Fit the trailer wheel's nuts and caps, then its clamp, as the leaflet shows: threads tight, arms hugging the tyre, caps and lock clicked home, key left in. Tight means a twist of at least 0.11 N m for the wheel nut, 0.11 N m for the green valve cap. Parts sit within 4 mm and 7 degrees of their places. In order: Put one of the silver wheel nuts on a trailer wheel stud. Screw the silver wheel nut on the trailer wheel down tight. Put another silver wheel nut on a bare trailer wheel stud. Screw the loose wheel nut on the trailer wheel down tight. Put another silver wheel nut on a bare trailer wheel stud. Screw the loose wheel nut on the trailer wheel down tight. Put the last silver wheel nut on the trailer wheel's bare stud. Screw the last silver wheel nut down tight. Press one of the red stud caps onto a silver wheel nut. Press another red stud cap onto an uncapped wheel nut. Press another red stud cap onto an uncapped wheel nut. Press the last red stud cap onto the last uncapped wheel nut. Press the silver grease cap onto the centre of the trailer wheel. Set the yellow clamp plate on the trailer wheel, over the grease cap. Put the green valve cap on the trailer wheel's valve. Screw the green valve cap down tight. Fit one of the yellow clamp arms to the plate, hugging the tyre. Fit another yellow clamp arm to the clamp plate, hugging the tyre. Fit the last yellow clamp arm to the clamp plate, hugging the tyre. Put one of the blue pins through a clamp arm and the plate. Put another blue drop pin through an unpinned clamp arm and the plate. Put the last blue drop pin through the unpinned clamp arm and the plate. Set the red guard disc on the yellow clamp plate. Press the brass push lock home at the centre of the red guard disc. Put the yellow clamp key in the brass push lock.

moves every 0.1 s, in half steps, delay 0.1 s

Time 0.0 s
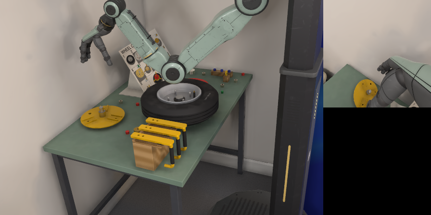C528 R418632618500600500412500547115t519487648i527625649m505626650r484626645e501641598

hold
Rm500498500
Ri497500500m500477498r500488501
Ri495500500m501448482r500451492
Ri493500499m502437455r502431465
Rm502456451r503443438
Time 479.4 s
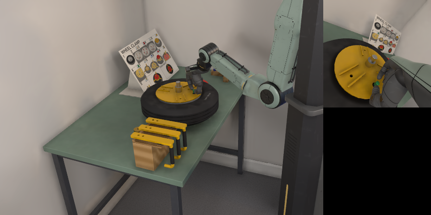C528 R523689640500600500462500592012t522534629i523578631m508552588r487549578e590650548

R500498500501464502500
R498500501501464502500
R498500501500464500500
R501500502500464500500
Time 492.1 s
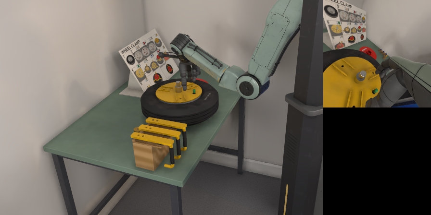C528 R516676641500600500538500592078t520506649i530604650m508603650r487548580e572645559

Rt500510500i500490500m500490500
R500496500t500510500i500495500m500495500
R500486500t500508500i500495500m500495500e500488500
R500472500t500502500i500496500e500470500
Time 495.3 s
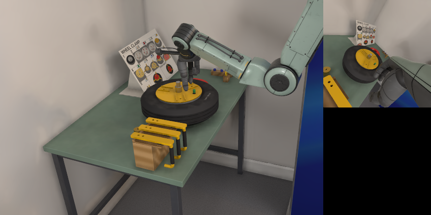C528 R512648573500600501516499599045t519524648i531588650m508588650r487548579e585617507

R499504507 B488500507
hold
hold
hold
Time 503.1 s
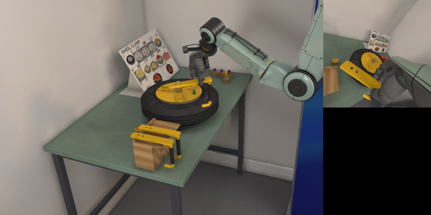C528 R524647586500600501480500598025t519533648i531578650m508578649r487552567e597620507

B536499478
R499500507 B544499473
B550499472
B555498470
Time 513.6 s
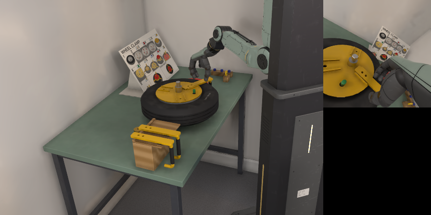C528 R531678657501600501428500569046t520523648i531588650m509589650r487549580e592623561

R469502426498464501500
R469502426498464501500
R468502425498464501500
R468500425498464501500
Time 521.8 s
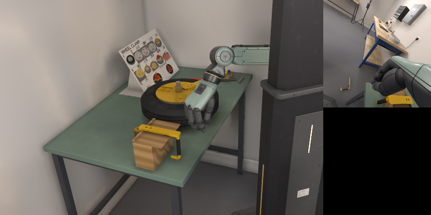C528 R522671531500600500422500438000t520553648i530561650m509561649r487549576e627616571

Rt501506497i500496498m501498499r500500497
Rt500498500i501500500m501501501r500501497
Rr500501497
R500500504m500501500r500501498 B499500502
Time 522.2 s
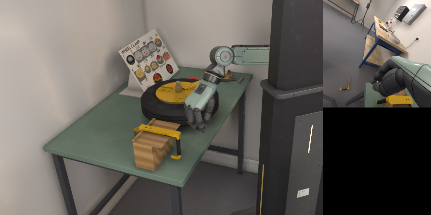C528 R522671531500600500422500438000t519551648i531562650m507561650r487549571e627616571

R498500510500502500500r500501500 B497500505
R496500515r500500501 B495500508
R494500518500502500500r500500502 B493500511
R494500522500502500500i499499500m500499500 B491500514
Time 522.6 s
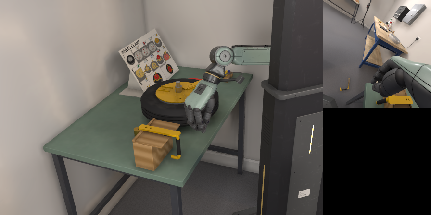C528 R522671531500600500422500437000t519550648i532562650m507562649r487550571e627616567

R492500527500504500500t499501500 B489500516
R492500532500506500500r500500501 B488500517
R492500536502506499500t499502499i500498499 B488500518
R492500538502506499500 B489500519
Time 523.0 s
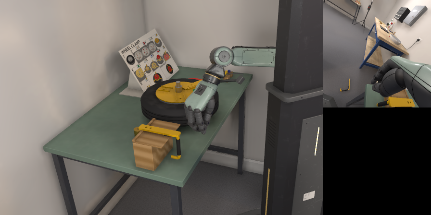C528 R522671530500600499423500436000t519550648i531562650m507562650r487550572e627616561

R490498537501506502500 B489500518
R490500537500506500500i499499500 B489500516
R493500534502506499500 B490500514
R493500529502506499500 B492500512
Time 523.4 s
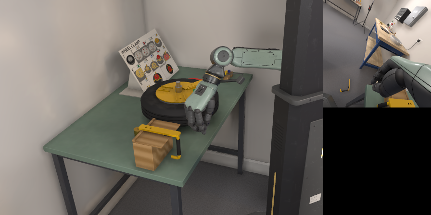C528 R522671529500600499424500435000t519550648i531562650m507562650r487550573e628617553

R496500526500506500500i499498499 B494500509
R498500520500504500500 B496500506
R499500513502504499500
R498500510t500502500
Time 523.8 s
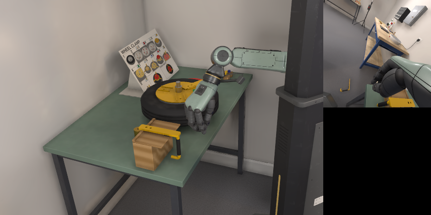C528 R522671530500600500423500436000t519550648i530561650m507562650r487550573e628617548

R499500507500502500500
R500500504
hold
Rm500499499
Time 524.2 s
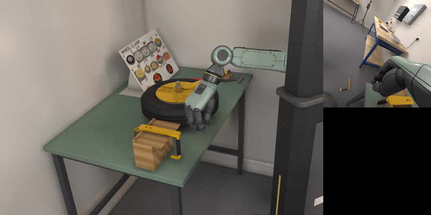C528 R522671531500600500422500437000t519550648i530562650m507562650r487550573e628617547

Rt500502499
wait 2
R483500477500510500500m500499500
R466498451501520502500t500498500i500502500m501503500r500499501
R460498441499524503500t499489501i502513502m501512501r500499504
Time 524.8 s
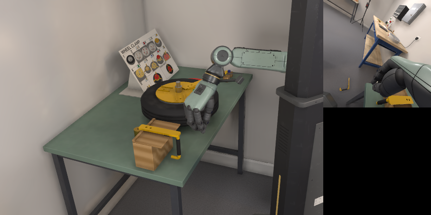C528 R519671528500600500419500442000t519550648i530562650m507562649r487550573e626617552

R460498441499524503500t499481501i501518501m500515501r500499506
R459498439499524503500t500482500i500517500m500517500r500499505
R455498435500526504500
R453498431498528505500t501496500r500500501
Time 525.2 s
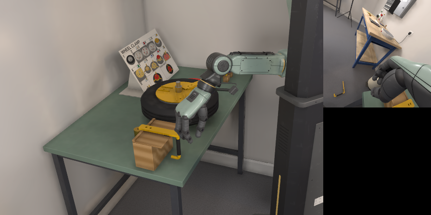C528 R511671516499600500410500456025t518533649i531578651m508577650r487548579e619619558

R451496425498530505500
R447496422499532503500
R445496421499534503500
R444496420498534505500
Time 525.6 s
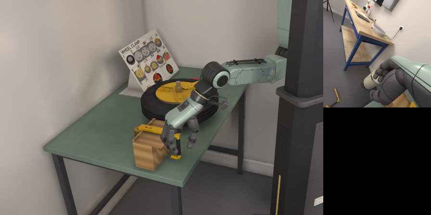C528 R500670500497600500403497477034t519529649i531583650m508583649r487548580e603622557

R446496419498532505500
R447496421499532503500
R447496422499532503500
R447498421499532503500
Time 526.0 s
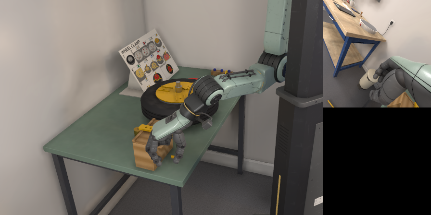C528 R487670480494600501400494506034t519529649i531583650m508583649r487548580e581622539

R457498436499526503500
R478496468
hold
R502498506498500501500
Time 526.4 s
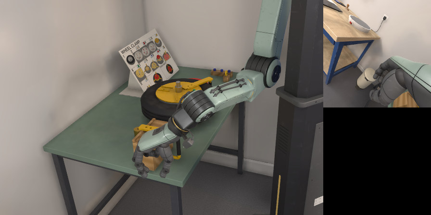C528 R479669469493600502402493521034t519529649i531583650m508583649r487548580e573619529

hold
hold
R499502498
R499502498
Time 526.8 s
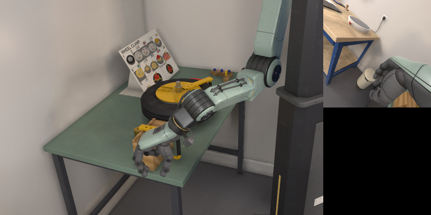C528 R479669470493600501403493521034t519529649i531583650m508583649r487548580e573619530

R500502500
R500502500
hold
hold
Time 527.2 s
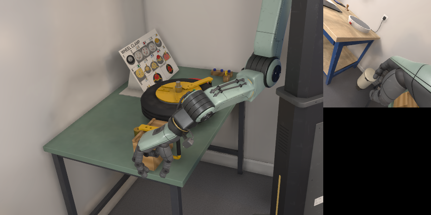C528 R479670470493600501402493521034t519529649i531583650m508583649r487548580e573619530

hold
R499500503
R498498505 B499500502
R499498507 B498500503
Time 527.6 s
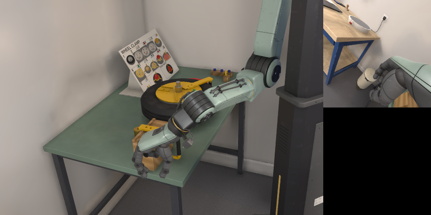C528 R479670470493600501402493521034t519529649i531583650m508583649r487548580e573619530

R497500508500502500500 B497500504
R496502510 B496500506
R495500513 B496500507
R492500517502502499500 B495500508
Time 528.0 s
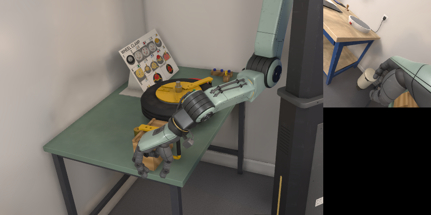C528 R479670469493600501402493521034t519529649i531583650m508583649r487548580e574619529

R490500522 B494500509
R487498525501504502500 B493500510
R488500527 B493500511
R485500530500504500500 B492500512
